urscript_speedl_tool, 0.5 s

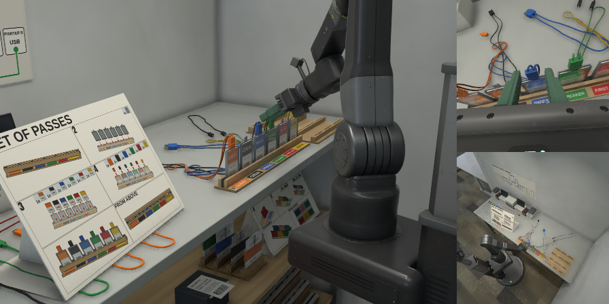R 110 360 1439, -69 58 42, 60 15 78, 34. Base. Camera 1413, 0 31 95, 100 0 0

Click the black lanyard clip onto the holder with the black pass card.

speedl(in_tool([0.071, -0.005, 0.050, 0.00, -0.16, 0.70]), a=5)
rq_move(176)
set_base([0.000, 0.000, 0.000])
